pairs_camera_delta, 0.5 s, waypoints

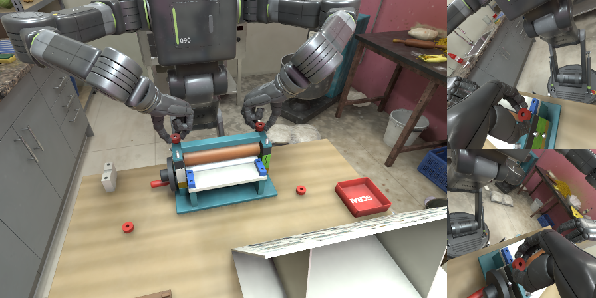R -121 -31 613, 2 76 64, 66 -49 56, 17, tips 16 31 124, 24 63 125, 6 64 125, -9 40 62, -21 39 56. L 98 -63 647, 2 76 65, 84 33 -42, 18, tips 15 -32 123, 23 -65 125, 7 -64 124, -9 -40 61, -21 -40 55. Base. Camera 1429, -1 -76 -64

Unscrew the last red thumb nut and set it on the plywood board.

R: position x=+4 y=-1 z=+0 rotation rx=-0.8 ry=-36.0 rz=-30.1 grip=-14 thumb thumb_x=+0 thumb_y=+4 thumb_z=+0 index index_x=+0 index_y=-3 index_z=-1 middle middle_x=+0 middle_y=-3 middle_z=-1 ring ring_x=-1 ring_y=+0 ring_z=-3 little little_x=+1 little_y=+0 little_z=-2 | L: position x=+1 y=-2 z=+1 rotation rx=-0.9 ry=-36.2 rz=-29.8 grip=-15 thumb thumb_x=+0 thumb_y=-5 thumb_z=-1 index index_x=+0 index_y=+3 index_z=+0 middle middle_x=+0 middle_y=+2 middle_z=-1 ring ring_x=+0 ring_y=+0 ring_z=-2 little little_x=+0 little_y=+0 little_z=-2 | base forward=+0 left=+0 turn_left=+0.0
